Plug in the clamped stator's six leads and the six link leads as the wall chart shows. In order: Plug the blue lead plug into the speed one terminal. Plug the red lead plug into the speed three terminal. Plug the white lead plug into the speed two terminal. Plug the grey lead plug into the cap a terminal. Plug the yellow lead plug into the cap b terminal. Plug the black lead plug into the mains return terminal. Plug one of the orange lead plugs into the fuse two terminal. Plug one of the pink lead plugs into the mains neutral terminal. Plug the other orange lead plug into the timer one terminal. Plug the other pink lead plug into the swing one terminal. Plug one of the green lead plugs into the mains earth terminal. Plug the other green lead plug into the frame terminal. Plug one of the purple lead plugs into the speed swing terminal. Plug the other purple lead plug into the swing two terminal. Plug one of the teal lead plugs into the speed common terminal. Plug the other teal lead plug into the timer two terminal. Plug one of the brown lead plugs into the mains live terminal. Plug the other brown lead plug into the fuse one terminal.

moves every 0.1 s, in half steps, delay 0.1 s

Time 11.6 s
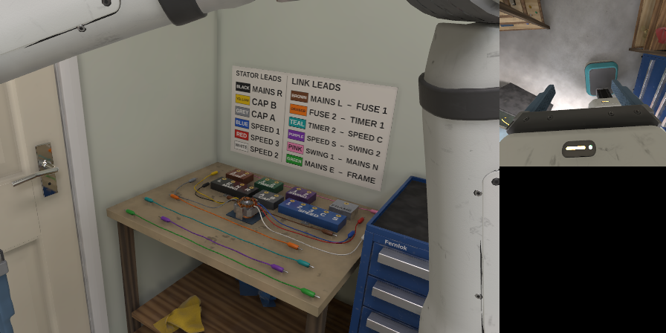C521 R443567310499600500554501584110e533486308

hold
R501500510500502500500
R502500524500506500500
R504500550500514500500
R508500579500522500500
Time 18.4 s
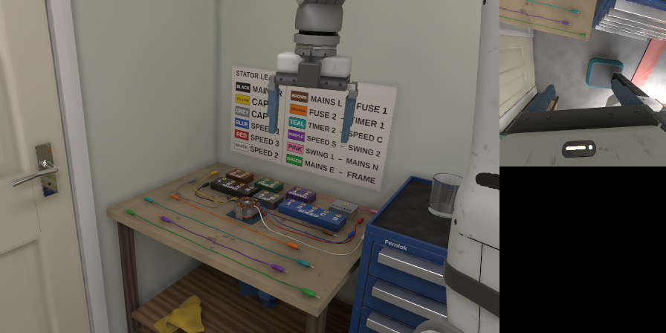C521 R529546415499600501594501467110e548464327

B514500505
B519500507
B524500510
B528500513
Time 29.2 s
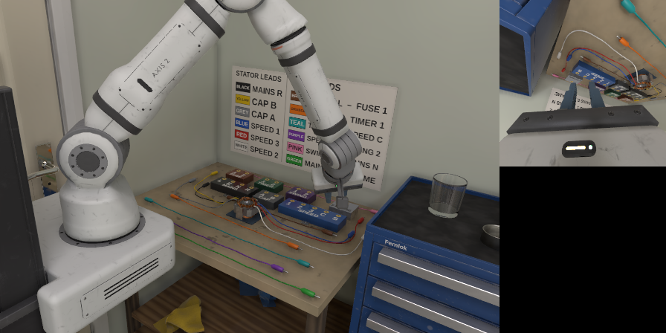C521 R563607484518578560402520503024e498487442

R525566528520534506500
R524564527520534506500
R524562527521534504500
R523560526521534504500
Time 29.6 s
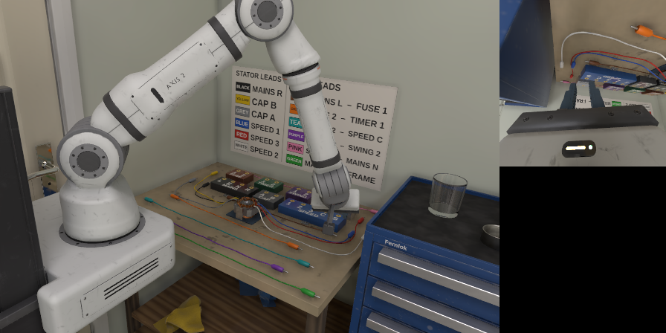C521 R568622490529570565405513529024e509498446

R520554520520532506500
R517542514520530506500
R513528510516526504500
R508516506510518501500
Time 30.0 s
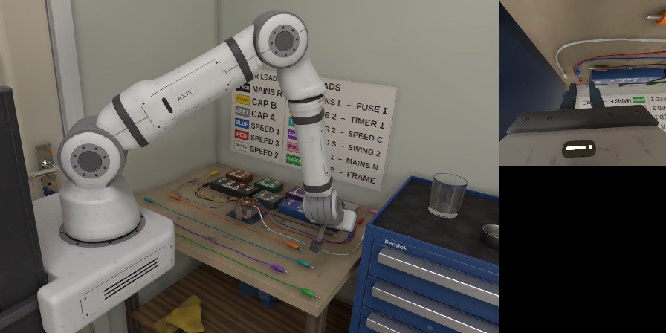C521 R573634495543561567415502553024e517510450

R503506503504508501500
hold
R500498500500500500500
hold
R501500501
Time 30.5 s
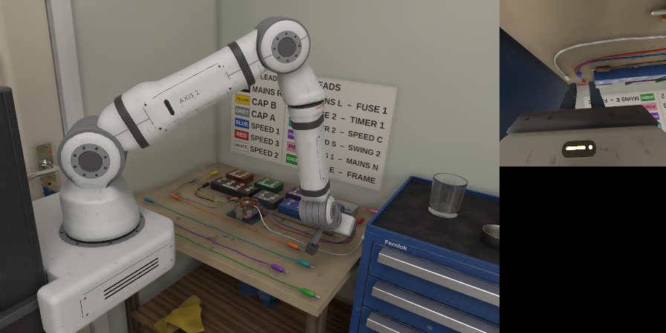C521 R574635495547559566419500558024e518513451

R511504514
R524508527500502500500
R538512541
R545518545
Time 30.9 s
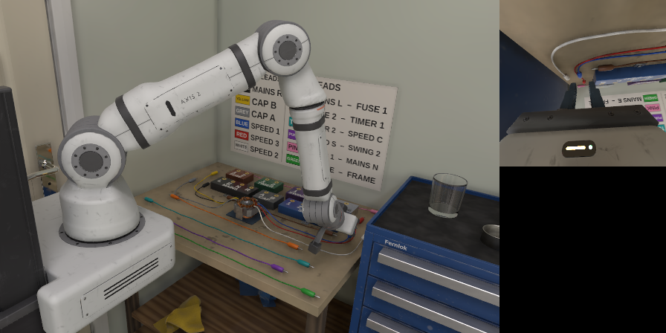C521 R577637499547559566419500559024e519515453

R535528535
R523530523501502499500
R510526510
R503518503
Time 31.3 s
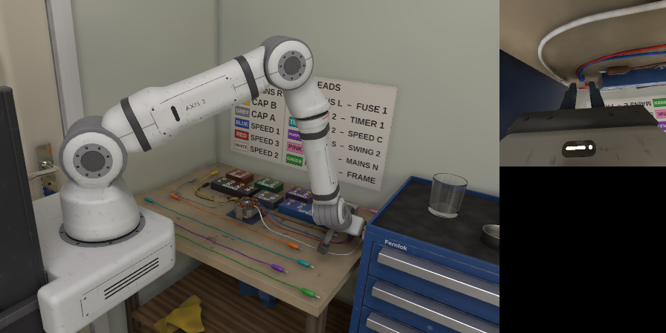C521 R584642506548558566419500559024e521522458

hold
hold
hold
R500500500500500500477
hold
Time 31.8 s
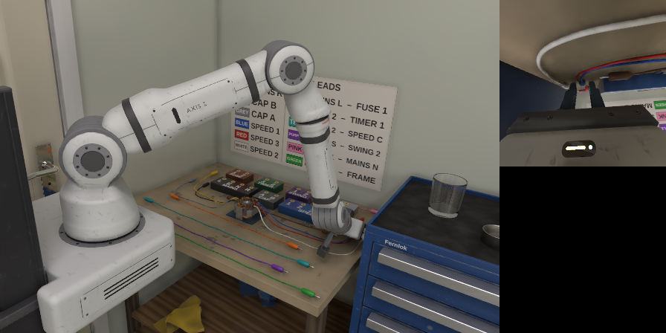C521 R584644506548558566420500559024e522524459

hold
hold
hold
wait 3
R500494500
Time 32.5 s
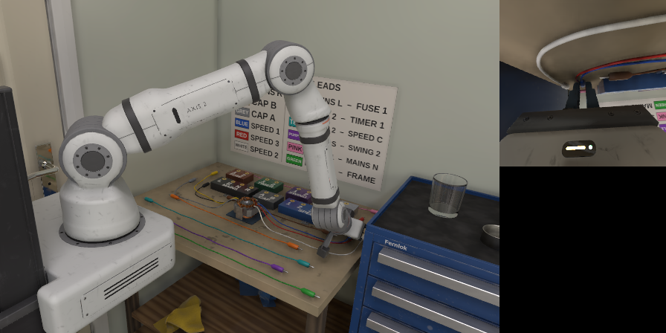C521 R584644506548558566419500559011e522524459

R499486501
R497476503497496503500
R493466504493488507500
R489458508489480511500
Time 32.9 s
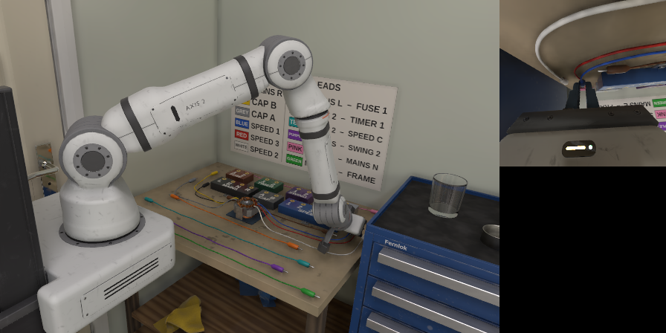C521 R584641507546560566418499558011e521522459

R484456513484474513500
R480456517480472511500
R479458518479470510500
R476462521477470506500
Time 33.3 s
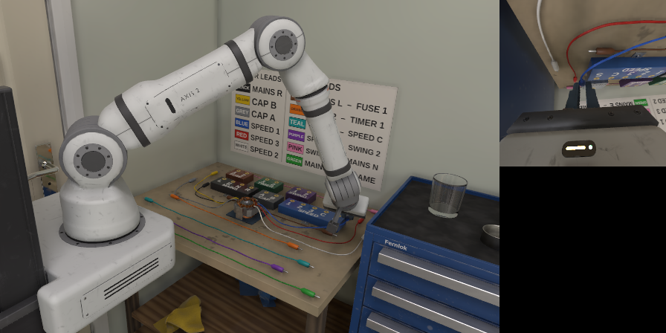C521 R580631510528571565409498542011e516513458

R474466525477468503500
R472468531480466500500
R469472531482466499500
R467476532483466500500
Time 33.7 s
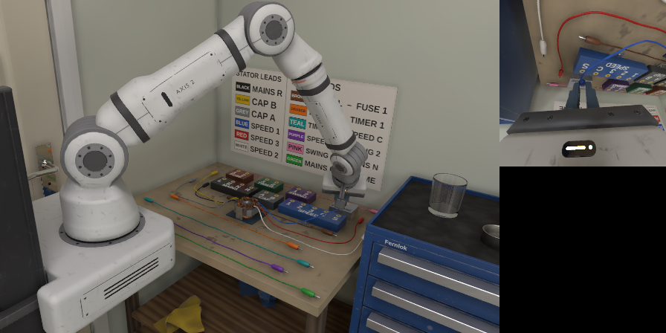C521 R574624516513581558402502519011e511506461

R467478535483466500500
R466482537482466501500
R466484537480468503500
R467486535479470504500
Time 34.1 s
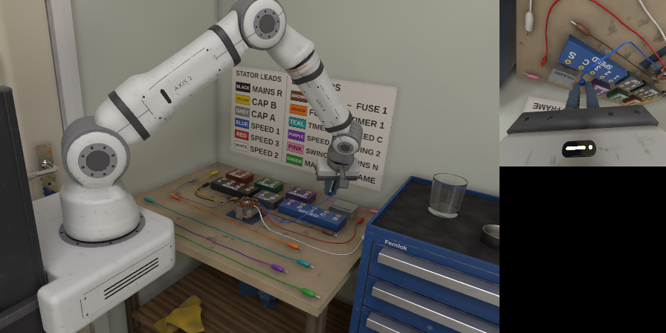C521 R567620523499588548400503494011e507504467

R466490534475472506500
R466494534470476504500
R469494534467480501500
R469496534466484500500
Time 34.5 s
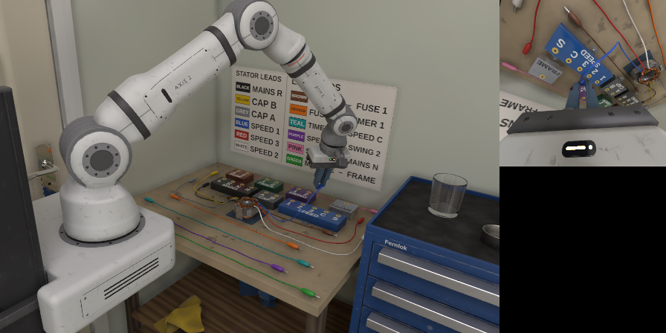C521 R561618530490594532403497477011e504505475

R469498534465486498500
R470500532465488496500
R470502532463492494500
R472504534463494491500
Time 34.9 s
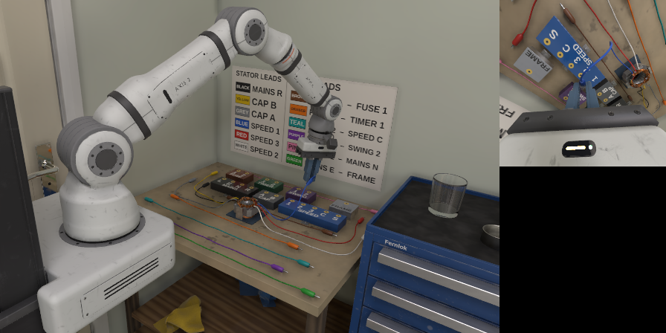C521 R554617538489599502406490468011e500509487

R472508534465496490500
R474510534465498487500
R474514531465500484500
R477520528466502483500
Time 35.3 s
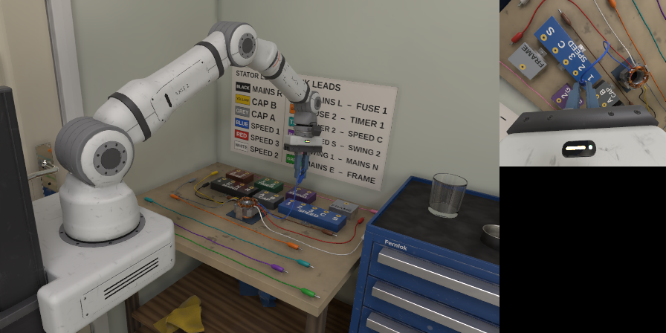C521 R548619545497597475406489469011e495517499

R480524525468504482500
R487524518469504480500
R493522510472504480500
R497518500477504483500
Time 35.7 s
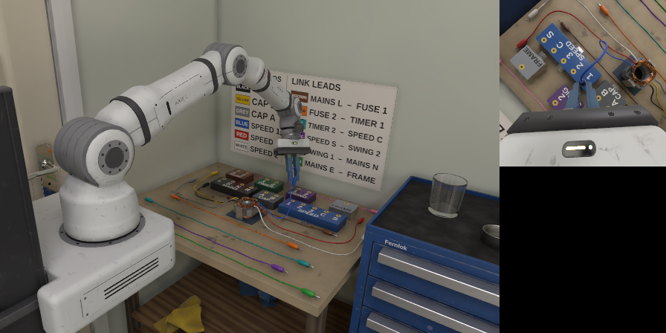C521 R544624550509588453404496474011e490530510

R500512497484504487500
hold
hold
hold
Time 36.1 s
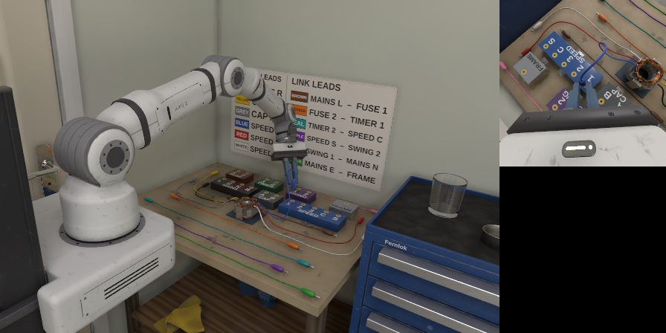C521 R544626550514582445403500476011e488538514

hold
R497514500497500500500
R496526501496500499500
R497528500
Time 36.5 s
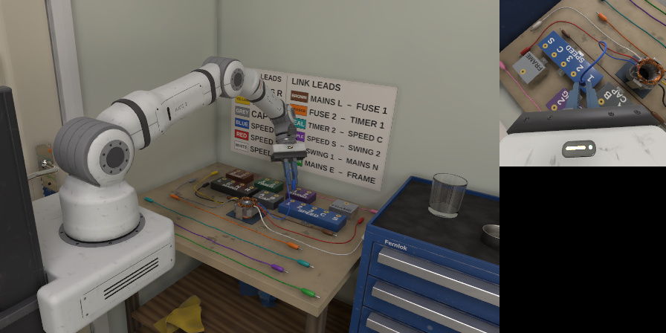C521 R544628550514581444403500476011e488539514

R500520497
R501512493
R500510492
R501508493
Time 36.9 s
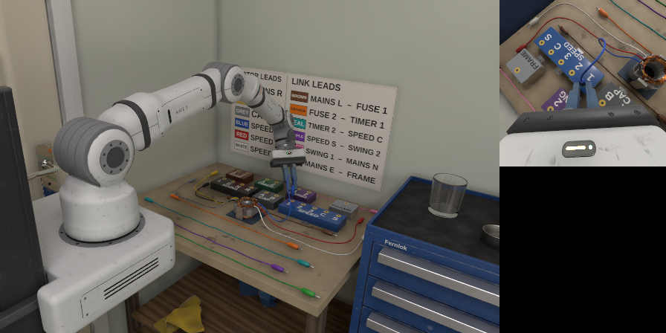C521 R544632549515581443403500476011e488543515

R501508493
R500510494
R500512497
R500516500
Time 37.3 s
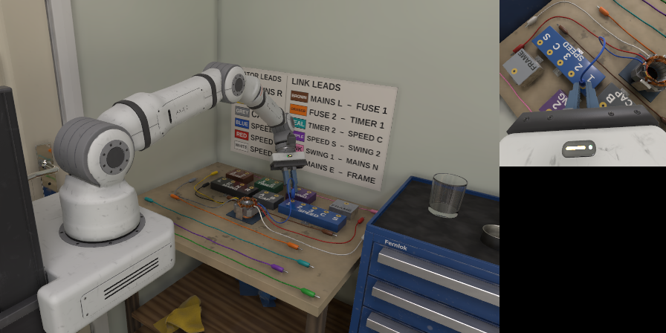C521 R544634548515581443403501476011e489542515

R500522500
R500528500
R500532500
R500530500
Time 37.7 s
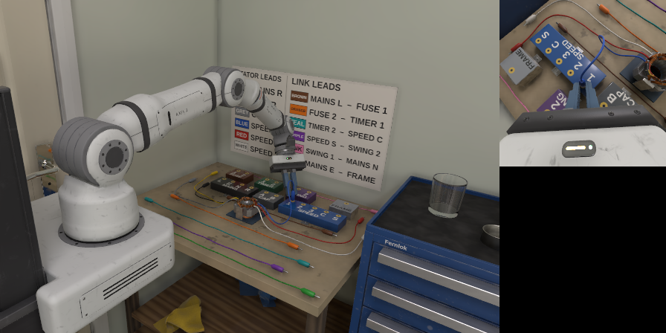C521 R544636548515580442403501476011e489545516

hold
R500512500
R500502500
R500498500
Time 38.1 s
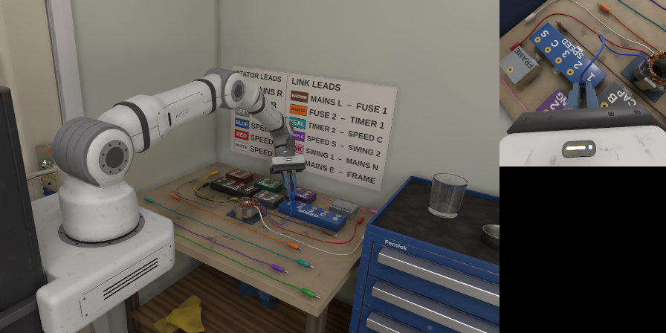C521 R544637549515580442403501476011e489547516

R500496500
R500494500
hold
hold
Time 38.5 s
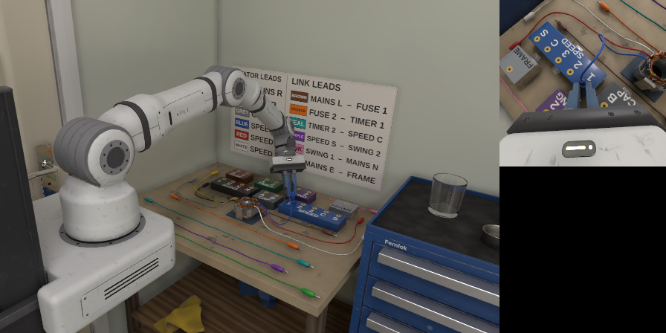C521 R544637549514581443403500476011e489545515

R500498500
R500500500500500500512
hold
hold
hold
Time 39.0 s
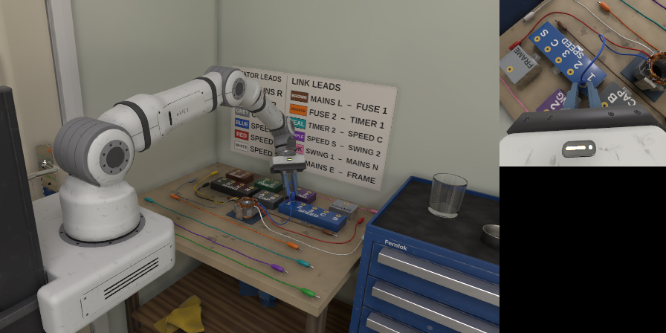C521 R544637549514581443403500476017e489545515

R499498501
R496484510
R493466524
R489446540
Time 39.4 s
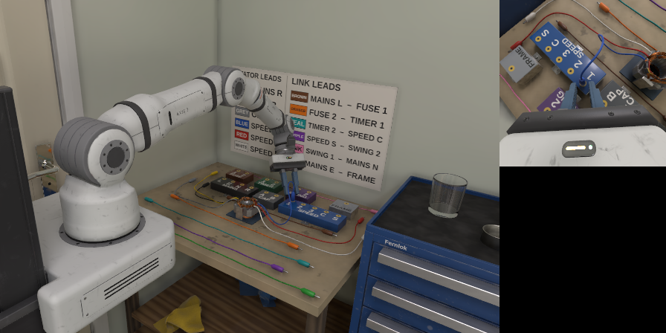C521 R544635550514581443403500476023e489545515

R489438545
R496450530504498504500
R506468506510498507500
R518480485520496514500
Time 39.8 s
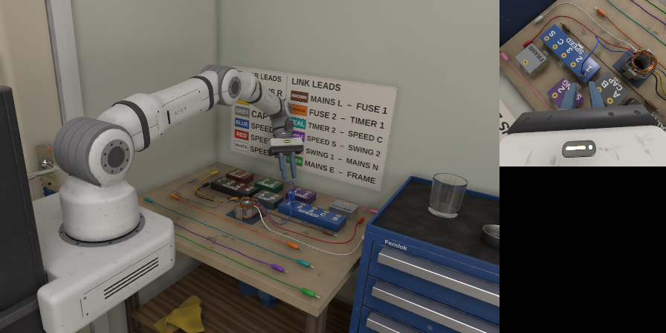C521 R542624557513583445403499475023e486545517

R524484476527494518500
R526490472531496520500
R524494470532496518500
R524496470534496517500
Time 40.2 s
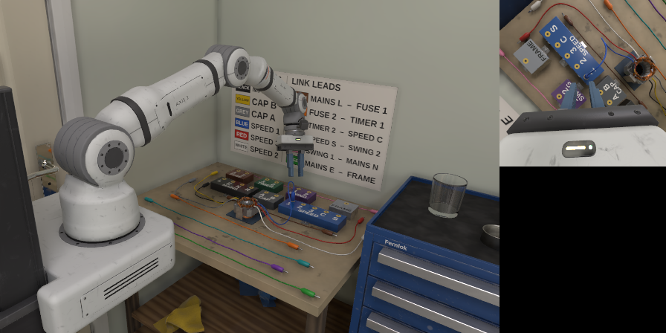C521 R547621552504593463405492471023e491531510

R526496469535498516500
R526498469535502513500
R527500470535502513500
R526500472535504510500
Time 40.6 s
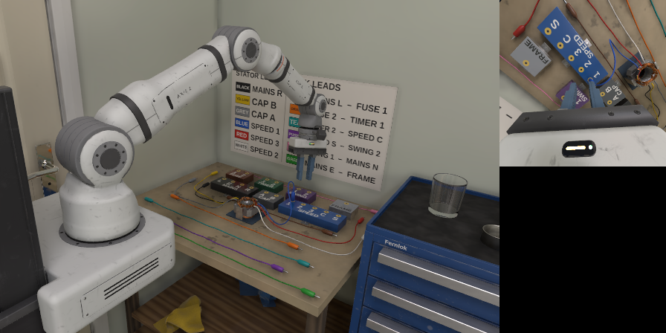C521 R553621546494599488406490468023e497520498

R526500472537506509500
R527498470537508506500
R528500472537510503500
R530502473535514502500
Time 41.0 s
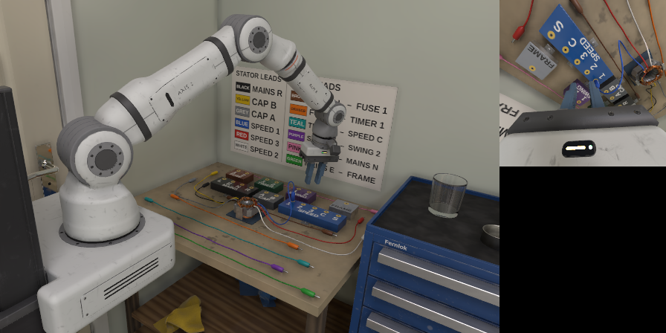C521 R559621540489598515405494470023e502513487

R531502472534518500500
R533502470531520497500
R531502469530522496500
R533504470528524494500
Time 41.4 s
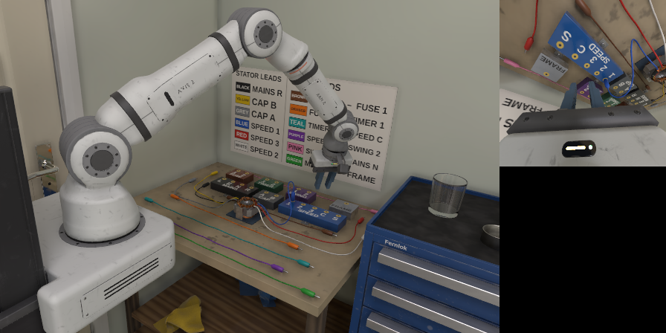C521 R565621534494592539402501482023e506509477

R534506469524528493500
R535508468521530493500
R535508468517532494500
R535512468514534494500
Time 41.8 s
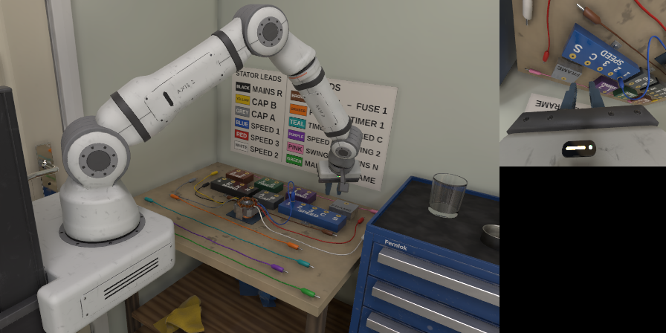C521 R573623527508583555400507503023e509508469

R535514470513536496500
R535518468510538499500
R534522469506538500500
R533526473504536501500
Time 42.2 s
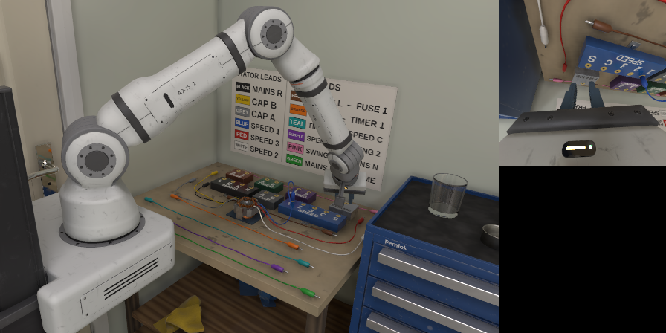C521 R580626520524579557405508530023e511508465

R530530479506536503500
R523530486507536504500
R516526493506536506500
R508518497506528506500
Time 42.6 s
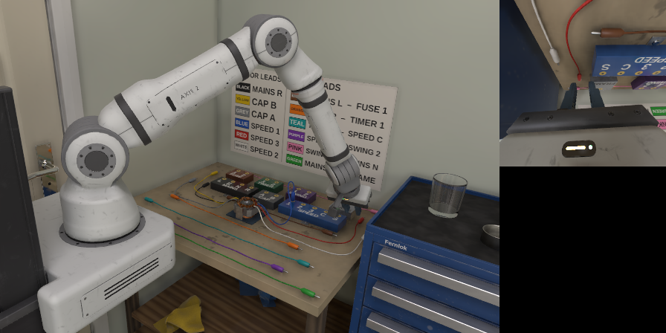C521 R586633516537577552416503554023e514512465

R504512499506518503500
R501506499503510500500
R500500500
hold
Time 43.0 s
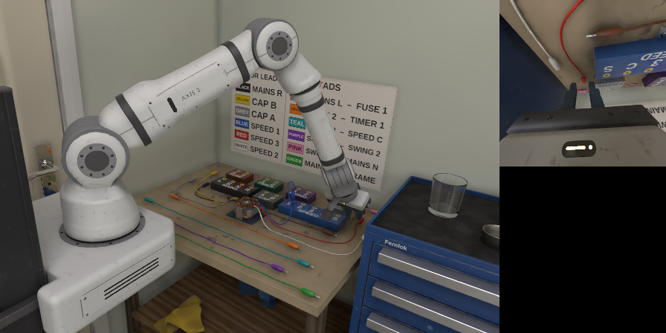C521 R587635515541577549424500564023e514514467

hold
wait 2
R500498503
hold
hold
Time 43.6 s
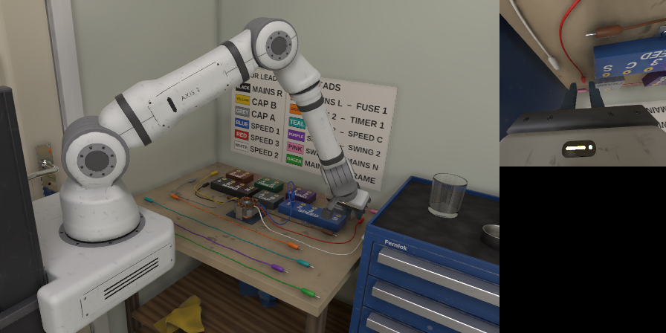C521 R587635516541576549423500564023e514514467

hold
R511504514500498500500
R524510530500496500500
R535524544500494500500
R538532547500494500500
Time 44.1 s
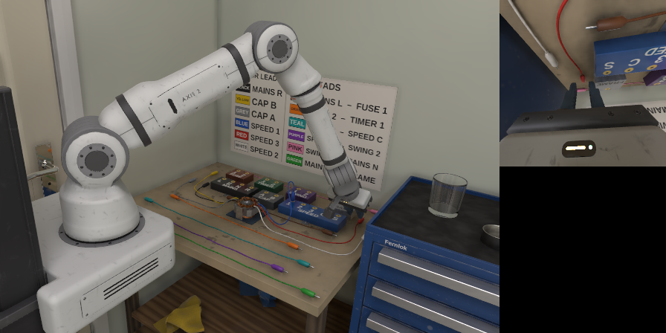C521 R589635518541576550423500564023e515516469

R530538535500496500500
R518538521500496500500
R510528510
R504518504
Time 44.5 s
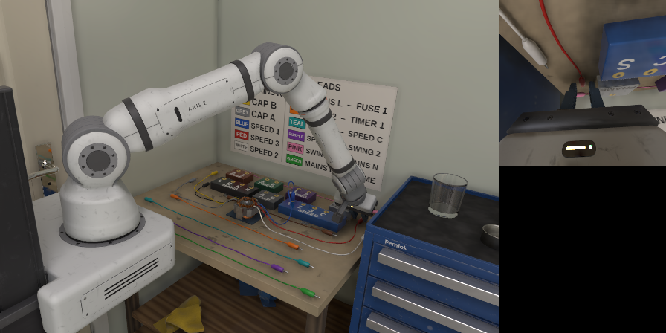C521 R596643527539577551420500560023e519527472

hold
hold
hold
R499504499501500501477
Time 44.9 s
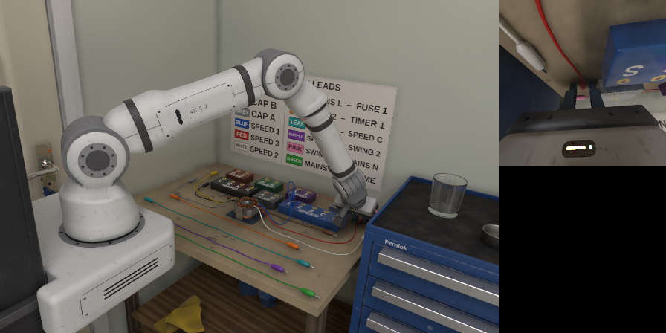C521 R596645527539576552420500560023e519530473

hold
hold
hold
R494504503
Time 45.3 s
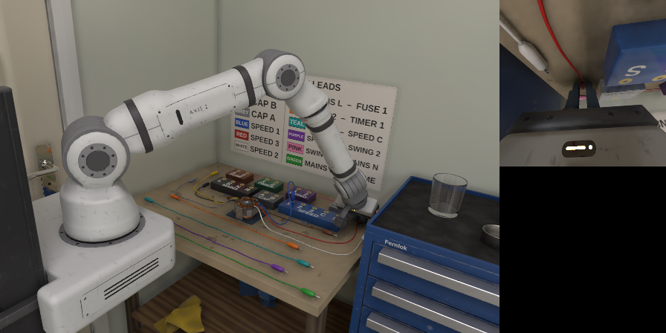C521 R597645527539576552420500560012e519530473

hold
hold
hold
R497500500
R497494500499498501500
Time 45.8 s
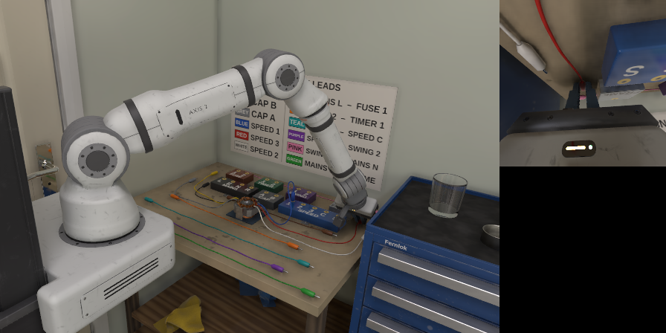C521 R597645527539576552420500560011e519530473

R497484500493496499500
R499474499490492496500
R496466499483484494500
R493464499476476493500
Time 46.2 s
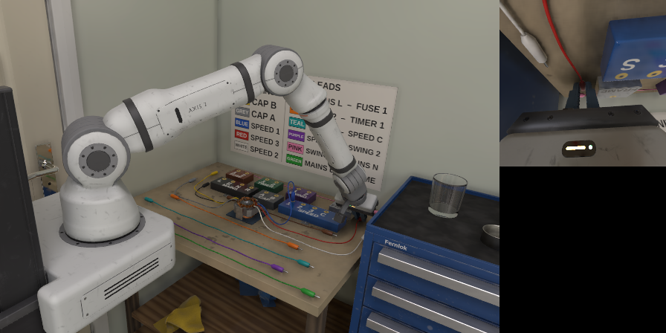C521 R596642527538578550418503557011e518527473

R493462499473474490500
R490464499470474490500
R487464499470474490500
R486466500470474490500
